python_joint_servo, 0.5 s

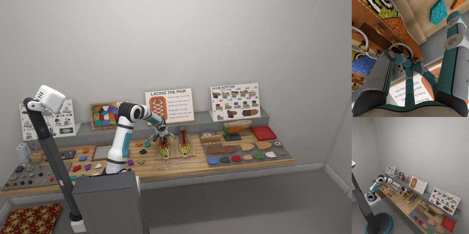R joints 31 30 105 53 22 -77, 652 -269 126, 57 0 -82, 82 -1 57, 1, tips 0 -9 133, 101 -33 138, 6 7 134, -5 4 133, -101 -33 139. Torso joints 693. Base. Camera -833 -279 1203, 85 -6 -53, -10 -99 -5
arm.servo_j([0.541, 0.528, 1.841, 0.931, 0.376, -1.342])
arm.gripper.move(0.001)
arm.move_thumb(0.000, -0.009, 0.133)
arm.move_index(0.101, -0.033, 0.138)
arm.move_middle(0.006, 0.007, 0.134)
arm.move_ring(-0.005, 0.004, 0.133)
arm.move_little(-0.101, -0.033, 0.139)
torso.move(0.693)
base.move(0.000, 0.000, 0.000)

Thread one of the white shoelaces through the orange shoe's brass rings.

arm.servo_j([0.540, 0.528, 1.841, 0.930, 0.376, -1.341])
arm.gripper.move(0.010)
arm.move_thumb(0.000, -0.014, 0.133)
arm.move_index(0.112, -0.036, 0.130)
arm.move_middle(0.008, 0.011, 0.133)
arm.move_ring(-0.008, 0.011, 0.133)
arm.move_little(-0.112, -0.036, 0.130)
